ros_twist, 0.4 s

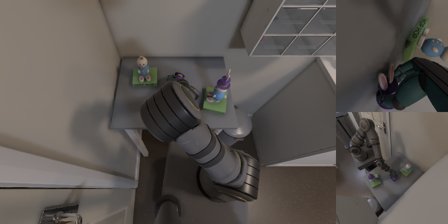R 490 193 20, 81 -27 -52, 23 96 -14, 26, tips 13 19 104, 17 57 105, 4 58 105. Base. Camera 1 169 635, 44 7 -90, 15 -99 0

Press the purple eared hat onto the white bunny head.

twist: {linear: {x: -0.005, y: 0.001, z: 0.013}, angular: {x: 0.01, y: 0.09, z: -0.13}}
gripper: {position: 0.011}
thumb: {thumb_x: 0.000, thumb_y: 0.000, thumb_z: 0.000}
index: {index_x: 0.000, index_y: -0.005, index_z: 0.001}
middle: {middle_x: -0.001, middle_y: -0.004, middle_z: 0.002}
cmd_vel: {linear: {x: 0.000, y: 0.000}, angular: {z: 0.000}}
